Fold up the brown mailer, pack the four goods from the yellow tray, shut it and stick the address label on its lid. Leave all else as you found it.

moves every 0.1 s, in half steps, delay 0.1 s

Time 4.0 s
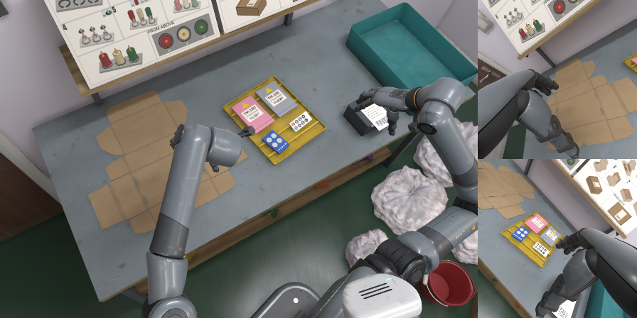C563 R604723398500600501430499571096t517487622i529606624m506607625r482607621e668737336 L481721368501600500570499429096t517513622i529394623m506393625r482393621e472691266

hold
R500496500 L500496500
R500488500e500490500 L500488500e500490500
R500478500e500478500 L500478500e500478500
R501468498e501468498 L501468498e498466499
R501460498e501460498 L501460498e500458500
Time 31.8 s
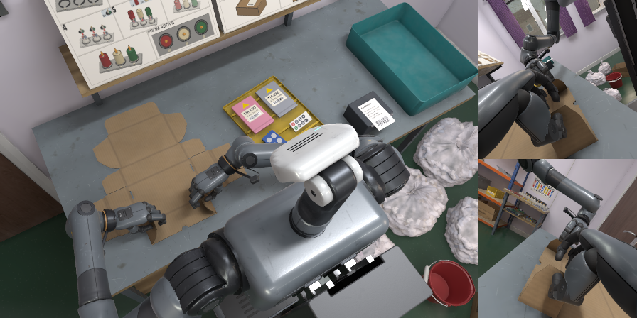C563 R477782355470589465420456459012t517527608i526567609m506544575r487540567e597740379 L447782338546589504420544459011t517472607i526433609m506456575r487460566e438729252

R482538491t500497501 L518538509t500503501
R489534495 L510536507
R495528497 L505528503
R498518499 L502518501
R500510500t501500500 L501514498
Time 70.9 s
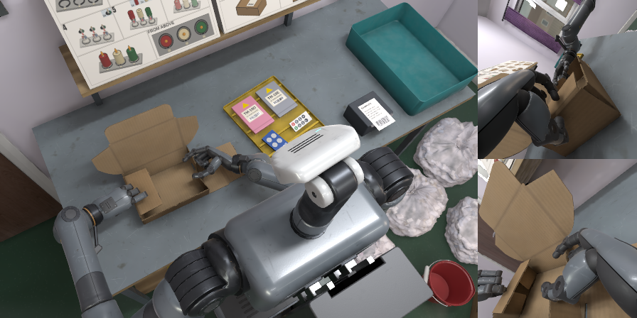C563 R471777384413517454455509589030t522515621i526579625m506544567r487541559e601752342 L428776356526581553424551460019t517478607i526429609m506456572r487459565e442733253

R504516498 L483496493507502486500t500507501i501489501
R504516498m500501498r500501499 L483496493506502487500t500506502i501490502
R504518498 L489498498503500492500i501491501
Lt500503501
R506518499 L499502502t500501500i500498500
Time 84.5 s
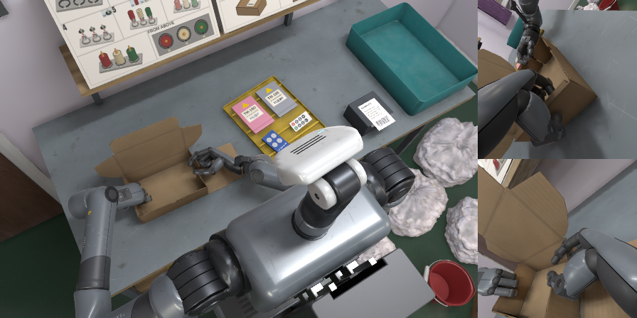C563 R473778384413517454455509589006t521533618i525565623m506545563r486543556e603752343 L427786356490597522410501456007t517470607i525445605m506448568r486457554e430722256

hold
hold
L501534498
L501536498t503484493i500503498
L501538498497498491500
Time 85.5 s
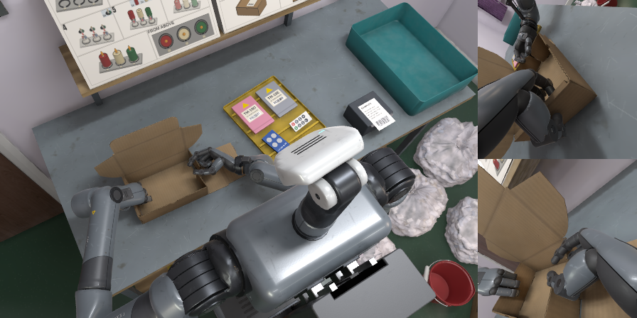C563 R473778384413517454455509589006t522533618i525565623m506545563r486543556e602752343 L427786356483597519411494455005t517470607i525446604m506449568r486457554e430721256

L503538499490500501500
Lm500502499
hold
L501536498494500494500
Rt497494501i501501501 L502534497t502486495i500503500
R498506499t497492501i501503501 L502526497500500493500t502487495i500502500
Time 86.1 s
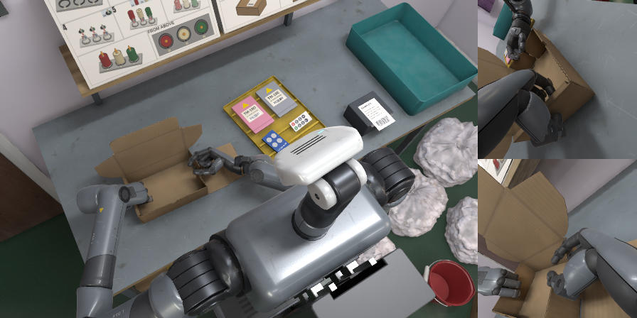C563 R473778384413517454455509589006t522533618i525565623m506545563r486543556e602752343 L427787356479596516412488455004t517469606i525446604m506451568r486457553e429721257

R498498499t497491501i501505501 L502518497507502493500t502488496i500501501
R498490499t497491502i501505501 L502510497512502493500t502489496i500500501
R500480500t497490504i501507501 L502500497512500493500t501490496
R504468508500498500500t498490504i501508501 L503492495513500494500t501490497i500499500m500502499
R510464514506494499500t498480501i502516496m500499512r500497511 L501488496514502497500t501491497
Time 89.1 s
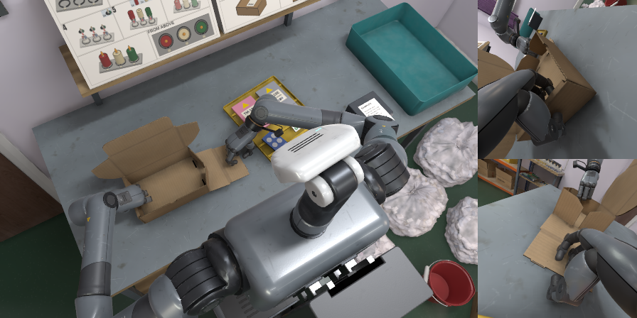C563 R510794401500597477411489455013t518526607i526567608m506544575r487540567e607728389 L428786356491595529411505455005t518468608i525446606m506448570r486457556e432722252

Lm500503499
L498504499499500497500
R495508497 L497506501497500501500
R490508493500500500500 L497508501492500504500
R486508493i500501502 L497510501490500508500
R482506491i500503503 L497510501490500508500
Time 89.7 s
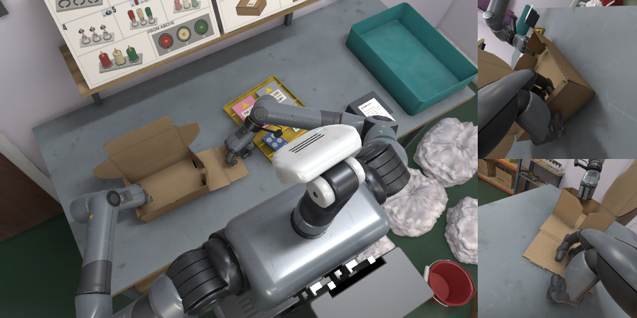C563 R509794400500597477412489455012t518526607i526565608m506544575r487540567e606728389 L428786356487596524411499455004t517468607i525445606m506449569r486457556e431721253

R482506491t499499501i500504503 L497510501
R481506490
Rt498501500
Ri500503501
Rt498503499 Lm500502499
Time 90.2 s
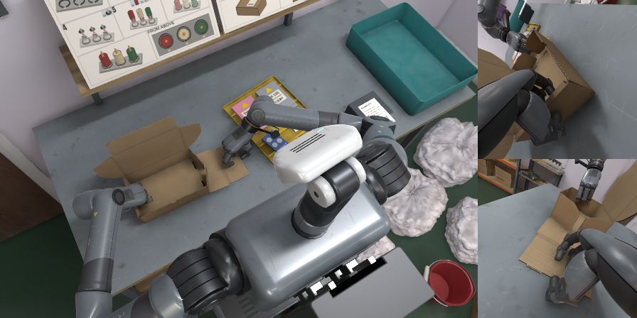C563 R507794400501598478411490455017t518523608i526568610m506544575r487540567e604728389 L427786356484596522411496455004t517468607i525446606m506449569r486457556e430721254

Ri500502500
R491506492t497501499i500505500 L500510500497500498500
R501486498497500501500t497497500i501509500 L499512502
R511466505496504499500t498500499i501506500 L499512502495500497500
R508458510491516499500t499494499i501508499 L500514500492500497500
R497464505485530497500t501489505i501508505 Lm500502499
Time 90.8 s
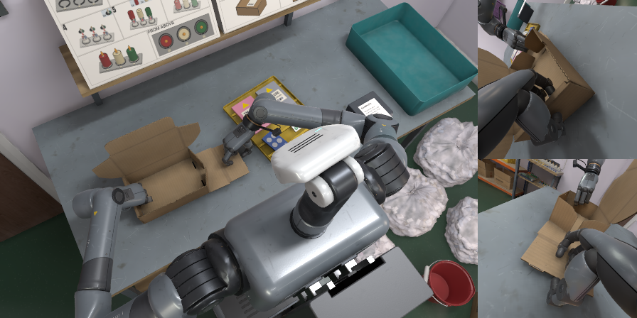C563 R508788400500597475409489460023t516521608i527576610m506544575r487540567e608726389 L427786356484597519411495455004t517468607i525445606m506450568r486457555e430720255

R484474499481542497500t501485512i501512512 L500514500495500497500
R473480494477552494500t501485515i500511515 L499514502
R469484492474554495500e517504485
R468484493473554497500t501498503i500499501
R473488494472554498500t501497501i500502501
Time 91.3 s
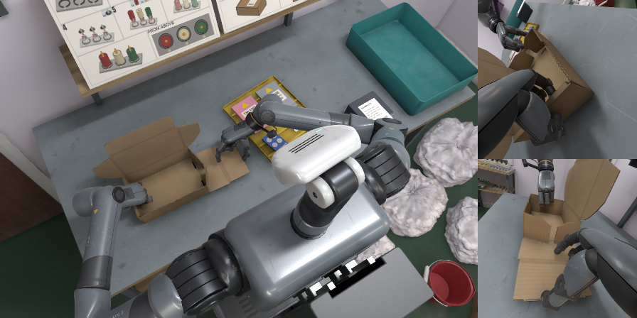C563 R502782398487590458401489507048t516503623i527590625m506544575r487540567e613727385 L427786356484597518411494455004t517468607i525445606m506450568r486457555e429720256

R476492493473554501500
R478498493472552503500t500496501
R480502494469550506500i500501500
R482504495469550511500 L500514500
R485508497471552512500
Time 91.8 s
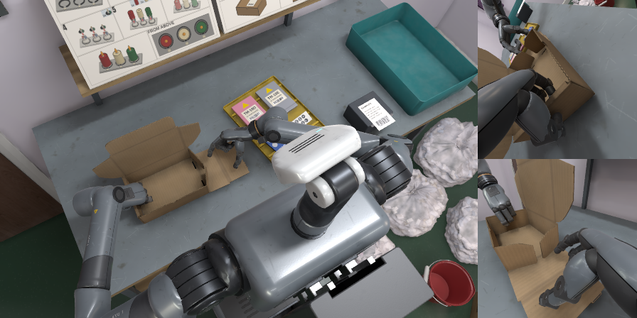C563 R496780395460575447417494555052t517500624i528593625m506544575r487540567e617735373 L427786356484597518411494455004t517469607i525446606m506450568r486457555e429720256

R486508496471552512500
R484508492468552512500t500498500i500502500
R482508491471548512500
R481508490476542508500
R470506487485528504500
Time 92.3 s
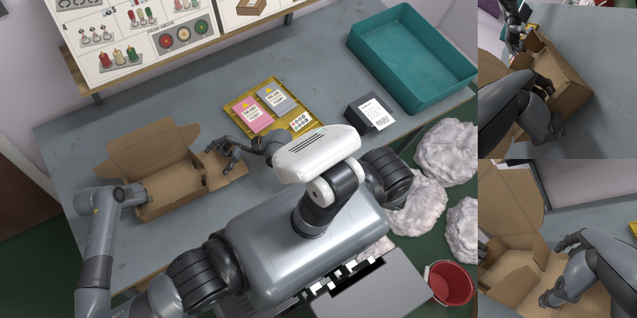C563 R491781393430555455449506586055t517498624i528594625m506544575r487540567e612748345 L427786356484597518411494455004t517469607i525446606m506450568r486457555e429720256

R459506482493514503500t500498500i500502500
R454504479
R455504477t500498500i500502500
R456502480t500498500i500503500
R457502481t500498500
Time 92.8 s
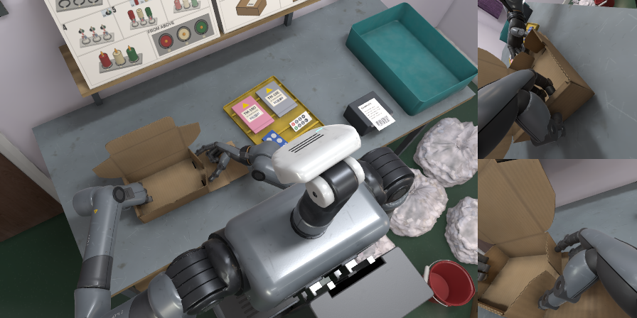C563 R480782387427553458455508589059t516495624i528597625m506544575r487540567e601752336 L427786356484597518411494455004t517469607i525446606m506450568r486457555e429720256

R460502481t500496500i500505500 Lm500502499
R465502484e474506495
R470500487t501495499i500506499e483504503
R473502490e487502506
R478502490t502494498i501506498e488502504 L500514500
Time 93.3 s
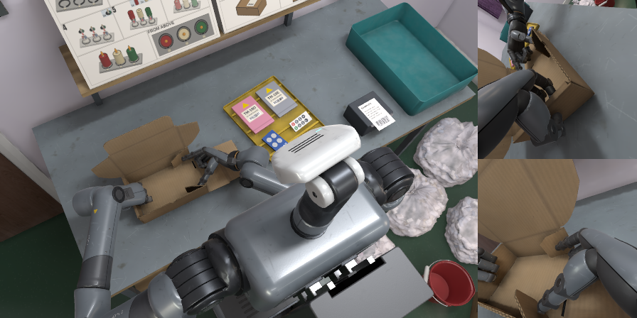C563 R471782383427553457455508589067t516490623i529602625m506544575r487540567e594754335 L427786356485597518411494455004t517469607i525446606m506451568r486457555e429720256

R479502491t502495498e489502505 Lt503489497
R483502493t502494498i501506498e493502507
R488502497t501495498e497500508
R491502499e498500506
Rt500498499i501505498
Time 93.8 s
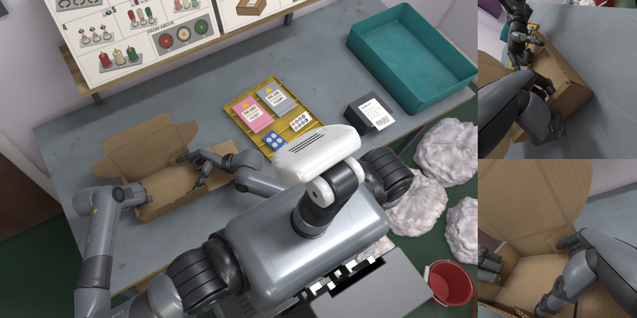C563 R468782381427553458455508589072t518486621i529604624m506544575r487540567e593754337 L427786356485597518411494455004t517469607i525446606m506451568r486457555e429720256

hold
Rt499499499
Rt499500500
Rt499501500i501506497
R497502505t499503501 L502514501497500501500t503488496i500504498
R495502511t500504501e502500516 L502512501498500503500
R498500513t500506502i500504498e506498521 L502512501498500506500t502487496
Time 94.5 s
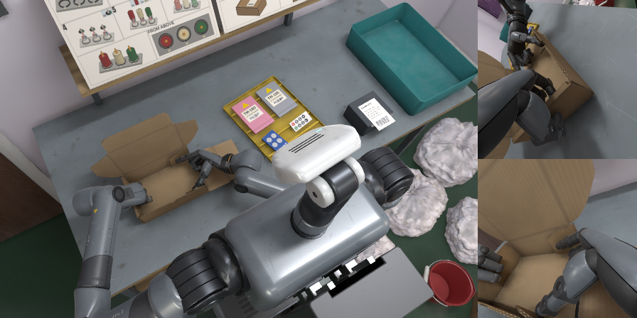C563 R468782381427553457455508589069t517488622i529604624m506544575r487540567e593754338 L427786356483597518411493455004t517469607i525446606m506451568r486457555e429720256

R508502513t500506502 L503512499498500506500
R518500509t500507502i500502499 L503510499498500506500
R527502506t500506501 L503510499498500506500
R532502507t500501500i500497500 L501508498500500507500
R533500512t500502501i500497501m500500499r500500499
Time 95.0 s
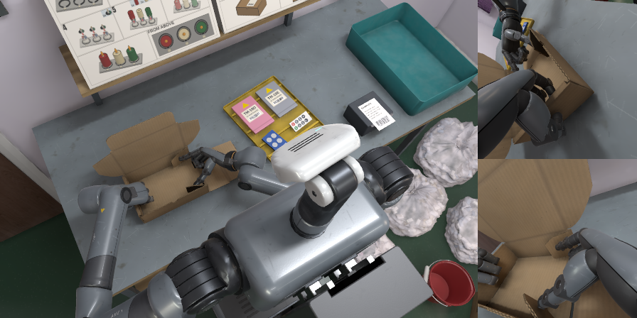C563 R472782384427553458455508589057t517498624i529601625m506544575r487540567e598753340 L427786357477596517412487455004t517468607i525445606m506451568r486457556e429720255

R536500519t500509501i500491502m500500497r500500497
R541500522t500517501i499486502
R550500526t500518500i499486502m500500497r500500497
R557496530i499490501m500500497r500500497
R552496527506488499500t499489498i501513497m500500503r500500503
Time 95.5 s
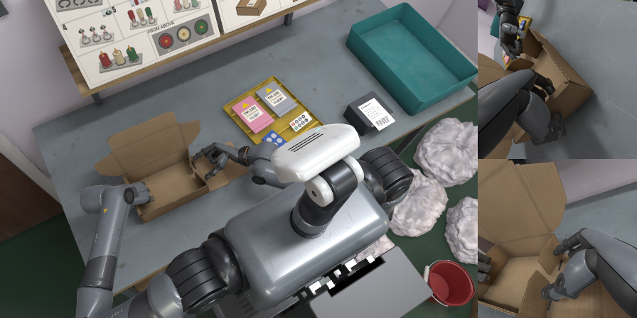C563 R484782390426553458455508589033t517514625i527584628m506544572r487540564e610749345 L427786356476595517412486455003t517468607i525445606m506451568r486457556e429720255

R536498519516468494500t500489496i501510497
R522498514523456491500t500495490i501505496
R518500512525452491500t501507484i500495495
R519500510525450491500t500509486i499491490
R518498512527450489500t500509492i500488485
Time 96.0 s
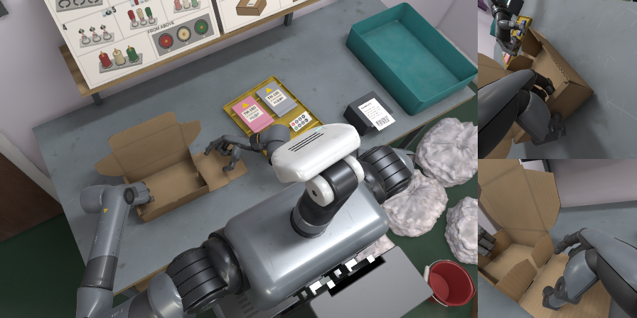C563 R493781394446566447428497570037t518513613i527588623m506544575r487540567e620728379 L427786356476595517412485455003t517468608i525445606m506451568r486457556e429720255

R520500513528450490500t499510497i499489487
R521500512527450492500t500507499i499490493
R519500511526450493500i499490498
R517502507525450495500t500502500i499495500
R517506507524452497500i499495500
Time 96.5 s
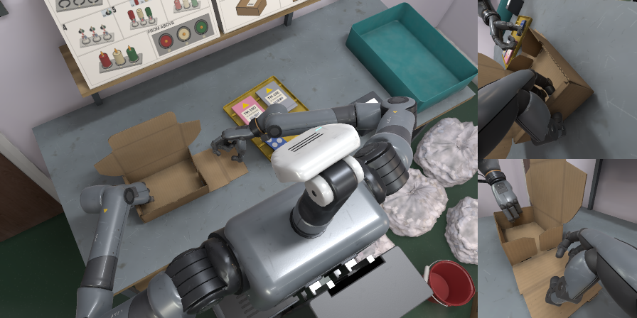C563 R500781397476582449405491530018t517523608i526570609m506544575r487540567e614712396 L427786356475595517412485455003t517468608i525445606m506451568r486457556e429720255

R517510507524456499500
R518514505523456501500t500501500
R518514505522456503500t500500499i500498499
R518514505523458505500t501504499i500494498m500500497r500500498
R520516506523458505500t500499500i500499500m500500499r500500499
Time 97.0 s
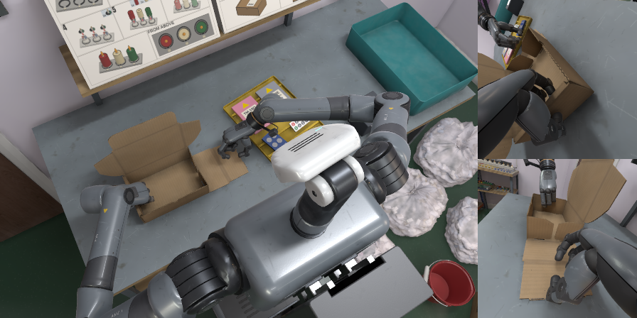C563 R506785399494592462402488486015t517524607i526566609m506544575r487540567e610713397 L427786356476595517412485455003t517468608i525445606m506451568r486457556e429720255

R518518505519462503500t500501500i500502500m500500501r500499500
R514520504515468503500i500504501m500500502r500500501
R509522504512476503500m500500501
R506524502509486501500
R501526498503494499500
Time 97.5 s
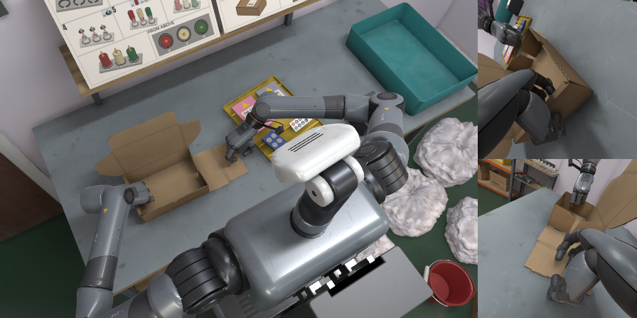C563 R510790401500597476411489456014t517526607i526567609m506544575r487540567e607714398 L427786356476595517412485455003t517468608i525445606m506451568r486457556e429720255

R498526499
R497520501
hold
Rt499499501 Lt503488496i500506497
R498506499500500500500t499499502
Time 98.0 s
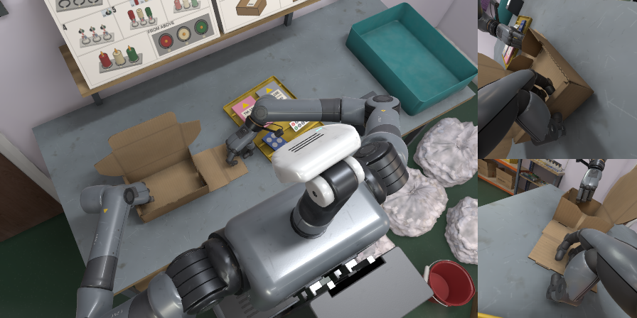C563 R510794401500597477411490455013t518526606i526567609m506544575r487540567e606716397 L427786356475595517412485455003t517468608i525445606m506451568r486457556e429720255

hold
R494506498t498499502
R483506496t498498502
R474506495500498500500
R472506496t498499502
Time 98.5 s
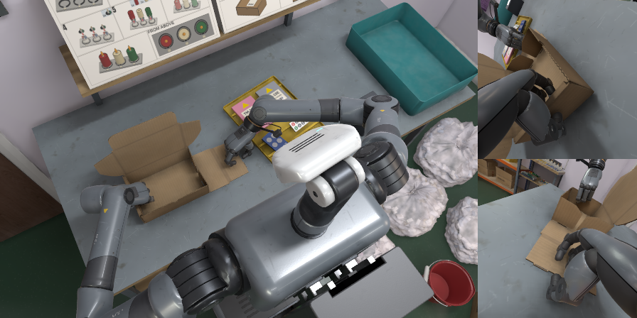C563 R508794401501597478412490454014t518525607i526567609m506544575r487540567e604717398 L427786356475595517412485455003t517468608i525445606m506451568r486457556e429720255

R476506496
Rt497501501
R489510495t496502500
Rt496503500
Rt496505499
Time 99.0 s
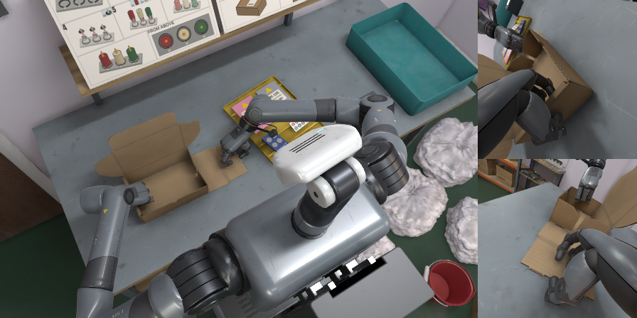C563 R506794401502598478412491454018t519522609i526567609m506544575r487540567e602717398 L427786356475595517412485455004t518469608i525446606m506451568r486457556e429720255

R491508496497500505500t495506499
R487504494494500508500
R487498494491498513500t495508499
R488488497488498518500t497509498
R488480497488500521500t498510497e510506492
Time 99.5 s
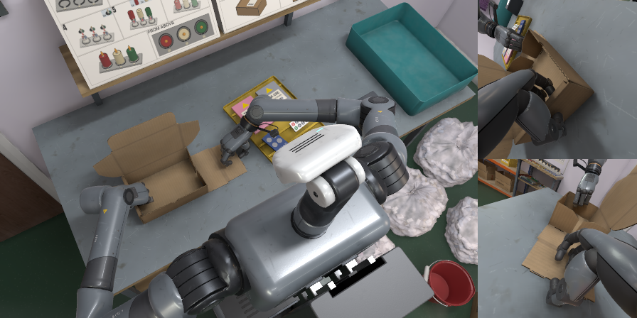C563 R505793400496597475412484454019t515520610i526567609m506544575r487540567e603718397 L427786356475595517412485455004t518469608i525446606m506451568r486457556e429720255

R486472493487500523500t500511496
R483466489488500521500t501512496 Lt502487495
R477466487491498518500t502513495
R472470484491498513500t503513496 Li500504498m500501498
R466472480t503513496
